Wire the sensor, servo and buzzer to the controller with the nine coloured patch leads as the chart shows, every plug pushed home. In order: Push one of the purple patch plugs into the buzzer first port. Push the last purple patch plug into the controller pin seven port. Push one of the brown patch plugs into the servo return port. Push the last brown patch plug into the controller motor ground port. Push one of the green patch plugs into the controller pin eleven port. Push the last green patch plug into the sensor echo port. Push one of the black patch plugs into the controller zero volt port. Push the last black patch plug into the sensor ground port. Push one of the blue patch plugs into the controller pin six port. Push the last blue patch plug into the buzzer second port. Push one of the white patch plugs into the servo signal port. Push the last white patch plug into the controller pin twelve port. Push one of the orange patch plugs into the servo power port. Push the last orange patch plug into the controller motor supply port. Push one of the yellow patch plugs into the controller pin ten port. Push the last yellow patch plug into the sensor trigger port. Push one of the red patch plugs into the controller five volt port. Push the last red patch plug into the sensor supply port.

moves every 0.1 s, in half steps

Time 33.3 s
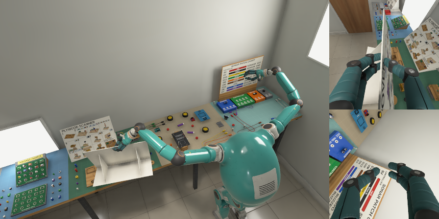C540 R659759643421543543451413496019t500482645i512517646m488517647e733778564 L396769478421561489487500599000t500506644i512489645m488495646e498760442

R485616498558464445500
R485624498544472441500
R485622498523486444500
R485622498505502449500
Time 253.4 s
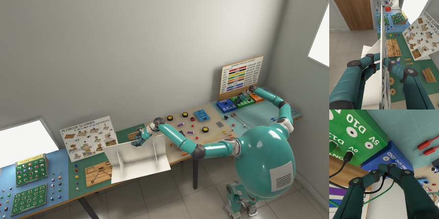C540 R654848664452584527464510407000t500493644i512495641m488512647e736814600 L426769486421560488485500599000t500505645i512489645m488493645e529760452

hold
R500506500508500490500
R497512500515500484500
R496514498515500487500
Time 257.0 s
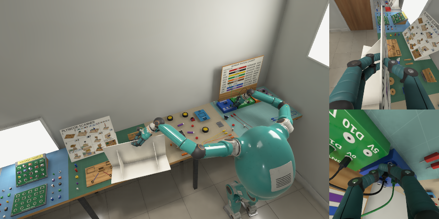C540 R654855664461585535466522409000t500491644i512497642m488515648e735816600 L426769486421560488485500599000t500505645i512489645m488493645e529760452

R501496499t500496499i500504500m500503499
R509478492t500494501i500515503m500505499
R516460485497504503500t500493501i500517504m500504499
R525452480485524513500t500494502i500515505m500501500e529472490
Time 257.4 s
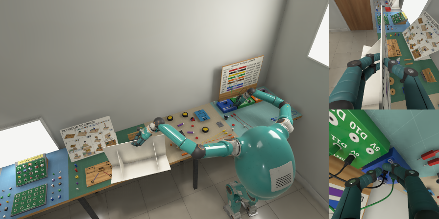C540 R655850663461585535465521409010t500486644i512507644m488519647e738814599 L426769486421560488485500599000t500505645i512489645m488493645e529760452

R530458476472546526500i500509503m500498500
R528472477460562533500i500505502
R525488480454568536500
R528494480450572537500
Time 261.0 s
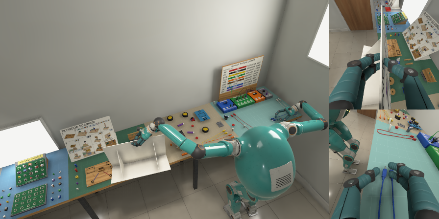C540 R737858609415551489469466589018t500483645i512517647m488517647e781817542 L426769486421560488485500599000t500505645i512489645m488493645e529760452

R501532510500510500500
R487516501
R482508498
R483508496
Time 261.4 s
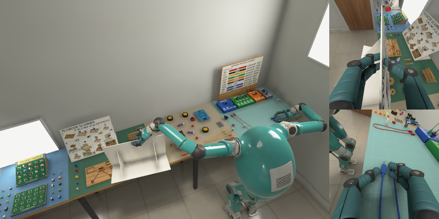C540 R736863610414551493473466590017t500483645i512517647m488517647e781820541 L426769486421560488485500599000t500505645i512489645m488493645e529760452

Re502496496
hold
R500500500t500499500
hold
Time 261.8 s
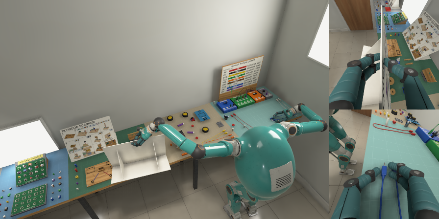C540 R734864610414551493473466590017t500483645i512517647m488517647e781820541 L426769486421560488485500599000t500505645i512490645m488493645e529760452

Rt500504500i500496500m500496500
Ri500495500m500495500
Ri500495500m500495500
Rt500505500i500495500m500495500
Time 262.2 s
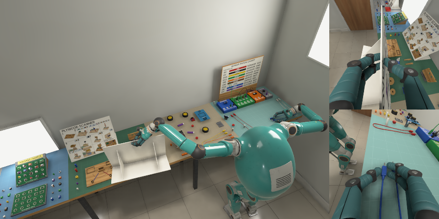C540 R734864610414551493473466590010t500486645i512513647m488513647e781820541 L426769486421560488485500599000t500505645i512490645m488493645e529760452

Rt500505500i500495500m500495500
Ri500495500m500495500
Rt500499500i500495500m500500499
Rt500502499i500499500m500497499
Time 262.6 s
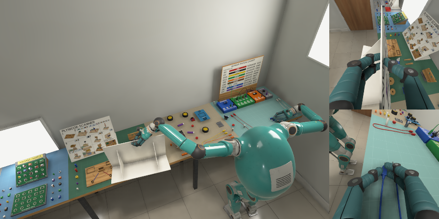C540 R734864610414551493473466590004t500488646i512508647m488512648e781820541 L426769486421560488485500599000t500505645i512490645m488493645e529760452

Rt500514494i500491496m500488495
Rt500527485i500483490m500479490
R500496500t500532479i500477486m500472485
R500476500t500529480i500483489m500470484
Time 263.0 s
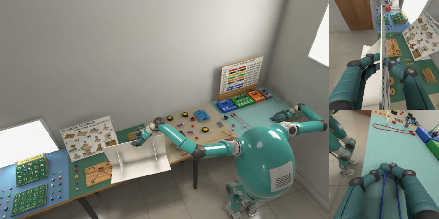C540 R734863610414551493473466590000t500494644i512499642m488513647e781820541 L426769486421560488485500599000t500505645i512489645m488493645e529760452

R500452503t500527482i500485491m500468483
R498428510t500526483
R493412519e504456513
R490406531
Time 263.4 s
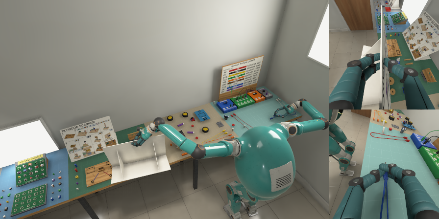C540 R734849612415551493473466590000t500494643i512497641m488513648e782813542 L426769486421560488485500599000t500505645i512489645m488493645e529760452

R487408539500498500500
R485410543
R485412546500500500500
R483414550501502499500e483464547
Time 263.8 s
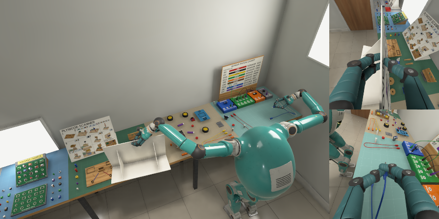C540 R731829622415552493472466590000t500494643i512497641m488513648e780804551 L426769486421560488485500599000t500505645i512489645m488493645e529760452

R480416553500506497500e479460549
R477412561500508497500e473460554
R476406565503512497500t500525484i500487492m500467482
R478400563503518497500e471444542
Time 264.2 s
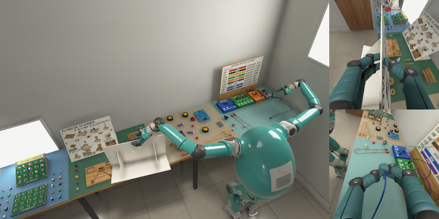C540 R727812633416554497475466591000t500494643i512497641m488513648e774794562 L426769486421560488485500599000t500505645i512489645m488493645e529760452

R479398557501522499500e471448534
R482388551504530502500e479452519
R483378547504540502500e486448502
R484374544504550504500
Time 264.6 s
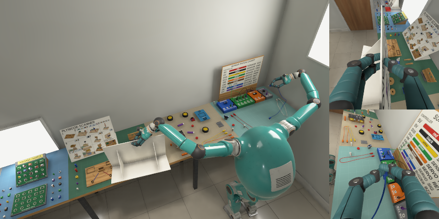C540 R722785646418554518497464593000t500494643i512497641m488513647e769782567 L426769486421560488485500599000t500505645i512489645m488493645e529760452

R481374542505558509500
R480378537507564510500
R477374531508570512500
R478372520508572515500t500525485m500467481
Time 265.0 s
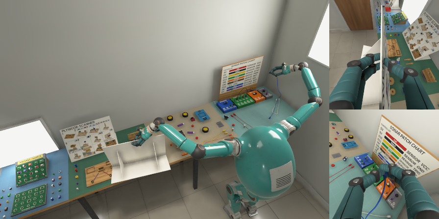C540 R718758655433548556542462582000t500494643i512497641m488513648e768777565 L427769486421560488485500599000t500505645i512489645m488493645e529760452

R478374509509570513500
R479374503509566513500
R479376500509558513500
R480380499508546509500
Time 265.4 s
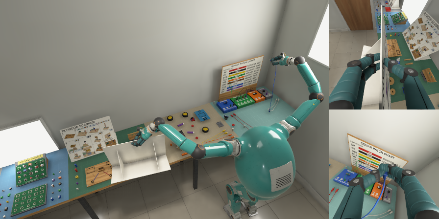C540 R714734657459539583575463554000t500494644i512497641m488513647e762760560 L426769486421560488485500599000t500505645i512489645m488493645e529760452

R483380499507534507500
R485388498504520504500
R485402498
R485424498503502500500t500524485m500466480
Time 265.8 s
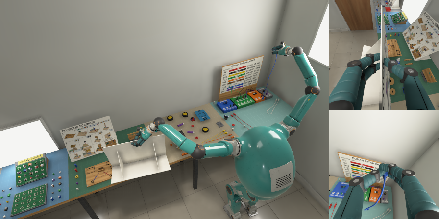C540 R711708657477534591586464536000t500494644i512497641m488513647e744741557 L426769486421560488485500599000t500505645i512489645m488493645e529760452

R487446498
R489470497
R490488495
R492498497
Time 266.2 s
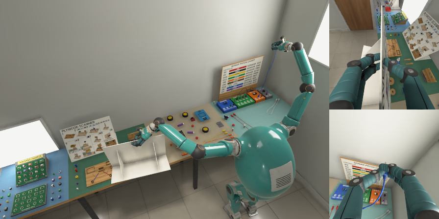C540 R707698656477533591586464535000t500494644i512497641m488513647e736736557 L426769486421560488485500599000t500505645i512489645m488493645e529760452

R492500497
R493500498
R496500498
R499502499e501506507
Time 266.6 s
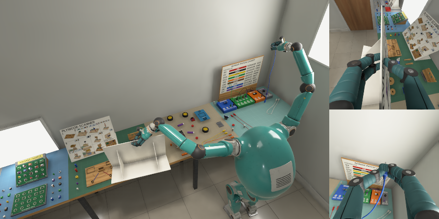C540 R706698656477533592587464535000t500494644i512497641m488513647e736736557 L426769486421560488485500599000t500505645i512489645m488493645e529760452

Re501506510
R501502501
hold
hold
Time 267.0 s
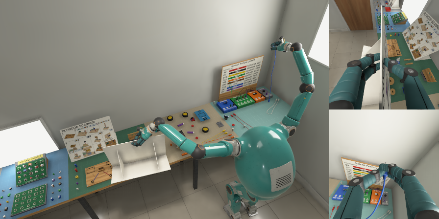C540 R705698656477533592587464535000t500494644i512497641m488513647e736737558 L426769486421560488485500599000t500505645i512489645m488493645e529760452

R500500500t500524486m500465479
hold
hold
hold
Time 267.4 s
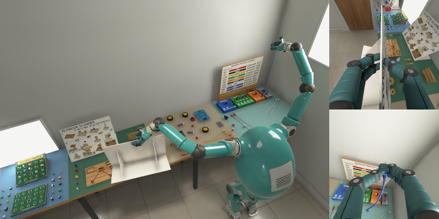C540 R705698656477533592587464535000t500494644i512497641m488513647e736737558 L426769486421560488485500599000t500505645i512489645m488493645e529760452

hold
hold
hold
hold
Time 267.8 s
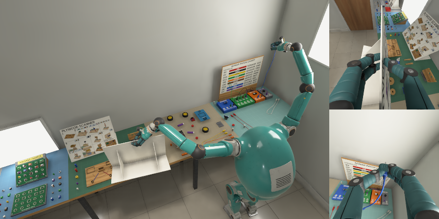C540 R705698656477533592587464535000t500494644i512497641m488513647e736737558 L426769486421560488485500599000t500505645i512489645m488493645e529760452

hold
R499524496500496500500
R495548488500490500500
R484568477499482501500
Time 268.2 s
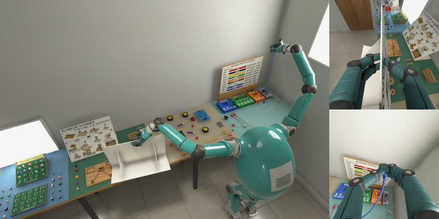C540 R704703655474533591585464538000t500494644i512497641m488513647e742740557 L426769486421561488485500599000t500505645i512489645m488493645e529760452

R471582465499474501500
R471600465500476500500
R482612468500484500500
R509614462497490500500t500524486m500465478
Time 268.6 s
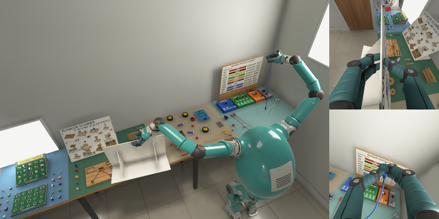C540 R699721648461533586579464549000t500494644i512497641m488513647e760757559 L426769486421561488485500599000t500505645i512489645m488493645e529760452

R534610451
R551598440e546648539
R558592436499500499500
R561594436499500499500
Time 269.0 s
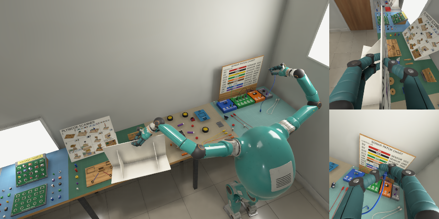C540 R709746635459533585578464551000t500493644i512497641m488512647e771789567 L427769486421560488485500599000t500505645i512489645m488493645e529760452

R558592439500494497500
R549596450502484490500
R536592465505474482500
R519572485510472478500
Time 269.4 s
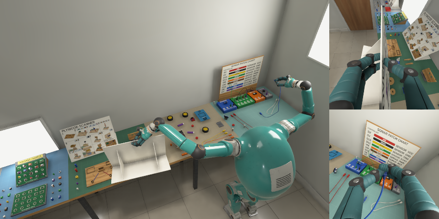C540 R718766624452532581570458558000t500493644i512497641m488512647e770818569 L427769486421560488485500599000t500505645i512489645m488493645e529760452

R507550499511476479500
R501526501506486486500
hold
hold
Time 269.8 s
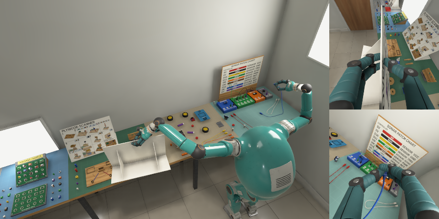C540 R719773624446533577558448563000t500493644i512497641m488512647e768826568 L426769486421560488485500599000t500505645i512489645m488493645e529760452

hold
hold
R500516506509492492500
R498532513519480483500t500523487m500465477
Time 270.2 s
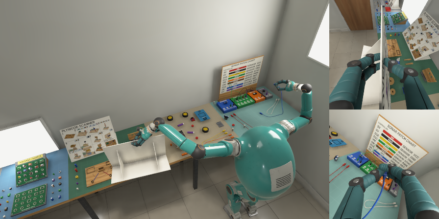C540 R719774624445533577555445563000t500493644i512497641m488512647e768827568 L426769486421560488485500599000t500505645i512489645m488493645e529760452

R495548524534472475500
R491556532545470470500
R485564543554474464500
R483568553562478458500
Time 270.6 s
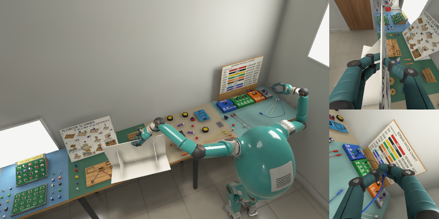C540 R717785631435523573527418550000t500493645i512496641m488512647e760843566 L427769486421560488485500599000t500505645i512489645m488493645e529760452

R479568560559488446500
R477564564551500437500
R473560565538504428500
R474556564522508423500
